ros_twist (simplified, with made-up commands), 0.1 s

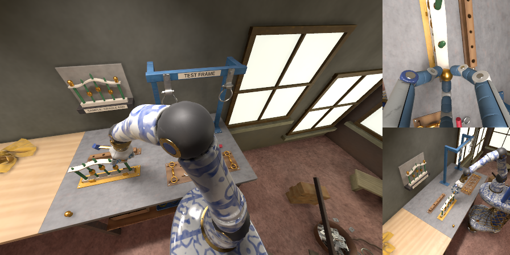R 413 404 167, 26 34 -90, 81 -59 1, 17, tips 0 -16 146, 15 8 146, -14 9 146. Base. Camera 2 160 728, 68 -18 -71, -24 -97 2

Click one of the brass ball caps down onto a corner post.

twist: {linear: {x: 0.008, y: -0.001, z: -0.007}, angular: {x: 0.00, y: 0.00, z: 0.00}}
gripper: {position: 0.004}
thumb: {thumb_x: 0.000, thumb_y: -0.040, thumb_z: 0.010}
index: {index_x: 0.052, index_y: 0.021, index_z: 0.020}
middle: {middle_x: -0.048, middle_y: 0.021, middle_z: 0.019}
cmd_vel: {linear: {x: 0.000, y: 0.000}, angular: {z: 0.00}}
